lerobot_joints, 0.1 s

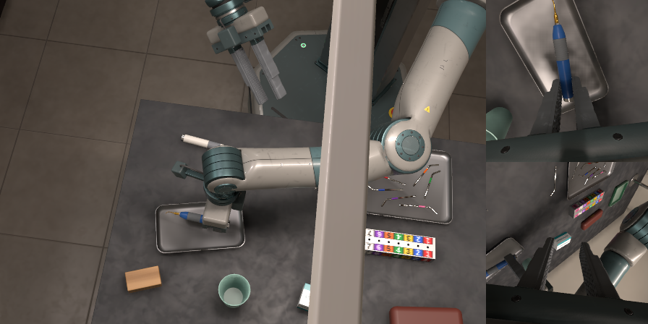R joints 85 35 -83 125 -107 43 82, 533 79 216, 20 80 -57, -32 60 73, 40. L joints 74 18 -67 65 -113 98 -19, 756 146 42, 3 1 -100, -87 -49 -3, 17. Torso joints 647. Camera 1095 429 1326, -34 -24 -91, -66 75 5
{"right_j1.pos": 84.7, "right_j2.pos": 35.2, "right_j3.pos": -82.6, "right_j4.pos": 124.5, "right_j5.pos": -107.1, "right_j6.pos": 42.7, "right_j7.pos": 82.1, "right_grip.pos": 31, "left_j1.pos": 74.2, "left_j2.pos": 18.2, "left_j3.pos": -67.1, "left_j4.pos": 65.0, "left_j5.pos": -113.2, "left_j6.pos": 98.1, "left_j7.pos": -18.8, "left_grip.pos": 13, "t1.pos": 647.3}

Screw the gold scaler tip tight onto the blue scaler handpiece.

{"right_j1.pos": 84.7, "right_j2.pos": 35.2, "right_j3.pos": -82.6, "right_j4.pos": 124.5, "right_j5.pos": -107.1, "right_j6.pos": 42.7, "right_j7.pos": 82.1, "right_grip.pos": 31, "left_j1.pos": 73.2, "left_j2.pos": 18.7, "left_j3.pos": -67.1, "left_j4.pos": 65.1, "left_j5.pos": -113.5, "left_j6.pos": 97.0, "left_j7.pos": -18.3, "left_grip.pos": 0, "t1.pos": 647.3}
